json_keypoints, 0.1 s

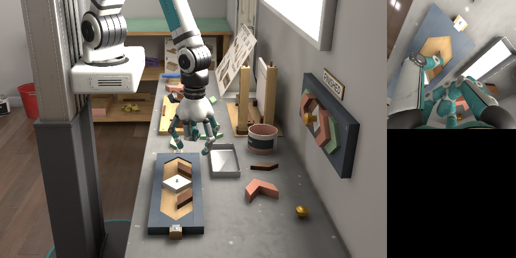R 344 -287 86, 0 -1 -100, 97 -23 0, 65, tips 0 -40 146, -21 7 87, 24 32 147, -24 33 147, 14 5 111. Base. Camera 325 -1373 622, 1 91 -41, 100 -2 0
{"arm": {"points": [344.3, -286.6, 206.0, 303.1, -277.4, 86.0, 385.4, -297.3, 86.0], "thumb": [0.0, -40.5, 146.5], "index": [-21.4, 7.4, 86.7], "middle": [23.6, 32.5, 146.5], "ring": [-23.7, 32.8, 146.5], "little": [14.4, 5.3, 111.0]}, "base": [0.0, 0.0, 0.000]}

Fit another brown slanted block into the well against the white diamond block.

{"arm": {"points": [355.1, -226.6, 206.5, 312.6, -224.1, 86.5, 397.3, -228.7, 86.4], "thumb": [0.0, -40.8, 147.0], "index": [-20.0, 6.9, 92.7], "middle": [23.8, 32.1, 146.1], "ring": [-23.7, 32.5, 147.0], "little": [20.4, 6.7, 97.6]}}
